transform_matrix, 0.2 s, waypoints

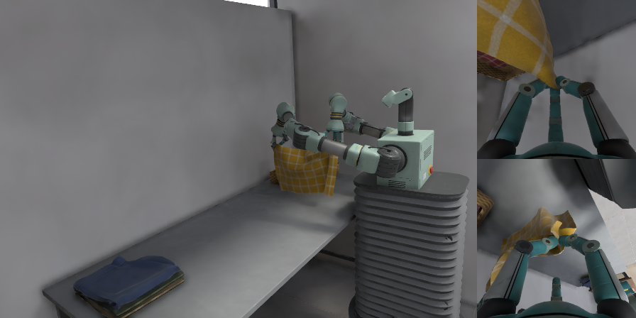R 369 -5 1085, 4 18 -98, -32 93 15, 61, tips 0 -5 144, 9 7 145, -86 49 137. L 703 24 1089, 47 -22 -85, 9 97 -21, 0, tips 0 7 148, 5 -7 148, -5 -6 148. Base. Camera -371 1634 1492, 63 -74 -24, -77 -63 -8
right matrix: -0.946 -0.322 0.040 0.369 -0.311 0.934 0.175 -0.005 -0.094 0.154 -0.984 1.085; gripper: 0.061; thumb: 0.000 -0.005 0.144; index: 0.009 0.007 0.145; middle: -0.086 0.049 0.137
left matrix: -0.877 0.090 0.471 0.703 -0.021 0.974 -0.224 0.024 -0.479 -0.207 -0.853 1.089; gripper: 0.000; thumb: 0.000 0.007 0.148; index: 0.005 -0.007 0.148; middle: -0.005 -0.006 0.148
base: 0.000 0.000 0.000

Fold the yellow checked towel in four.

right matrix: -0.972 -0.234 0.025 0.339 -0.225 0.955 0.192 0.005 -0.069 0.181 -0.981 1.106; gripper: 0.046; thumb: 0.000 0.002 0.140; index: -0.003 -0.002 0.139
left matrix: -0.887 0.051 0.459 0.690 -0.057 0.974 -0.217 0.018 -0.458 -0.219 -0.861 1.108; gripper: 0.054; thumb: 0.000 -0.029 0.119; index: -0.033 0.019 0.104; middle: 0.033 0.019 0.104
